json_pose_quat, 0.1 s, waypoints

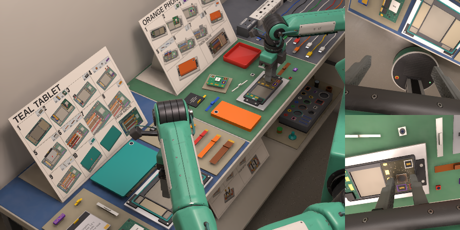R 410 -475 41, 1 -1 -100, -27 -96 1, 28. L 512 246 227, 0 0 -100, 0 -100 0, 110. Base. Camera 137 1173 1318, 28 -70 -66, -94 -34 -4
{"right": {"position": [0.410, -0.475, 0.041], "rotation": [0.004, 0.991, -0.136, 0.004], "gripper": 0.028}, "left": {"position": [0.512, 0.246, 0.227], "rotation": [0.001, -1.000, 0.000, 0.000], "gripper": 0.110}, "base": [0.000, 0.000, 0.000]}

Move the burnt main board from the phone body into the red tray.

{"right": {"position": [0.410, -0.475, 0.031], "rotation": [0.000, 0.992, -0.129, 0.005]}, "left": {"position": [0.511, 0.246, 0.227]}, "base": [0.000, 0.000, 0.001]}
